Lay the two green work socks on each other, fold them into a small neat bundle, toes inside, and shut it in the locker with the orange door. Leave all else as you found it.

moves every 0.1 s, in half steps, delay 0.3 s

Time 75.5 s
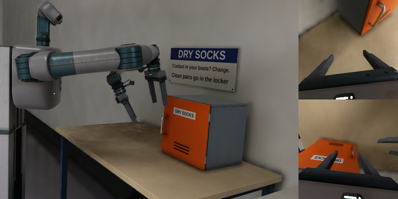C508 R517556642524596515445501583101e480499552 L486591693550587503506500400122e441510772

R468466440
R476476458
R486488476
hold
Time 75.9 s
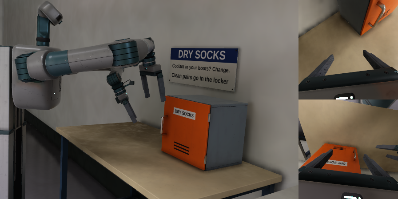C508 R510549629523596515445500583128e475496538 L486591693550587503506500400122e441510772

hold
R498498498
hold
hold
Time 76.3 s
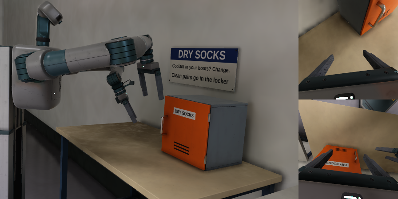C508 R508547625523596515445500583128e473495533 L486591693550587503506500400122e441510772

hold
R498498498
R498498496
hold
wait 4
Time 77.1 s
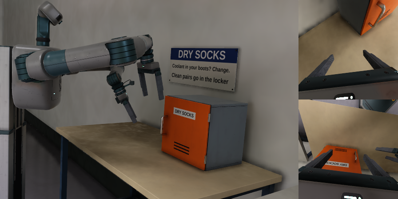C508 R508547625523596515445500583128e473495533 L486591693550587503506500400122e441510772

hold
hold
hold
hold
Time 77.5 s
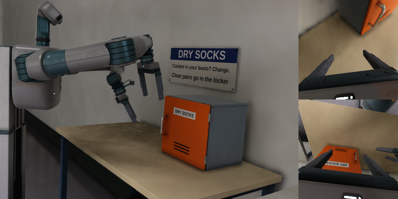C508 R508547625523596515445500583128e473495533 L486591693550587503506500400122e441510772

hold
hold
hold
hold
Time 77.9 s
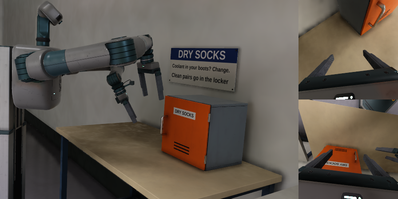C508 R508547625523596515445500583128e473495533 L486591693550587503506500400122e441510772

done
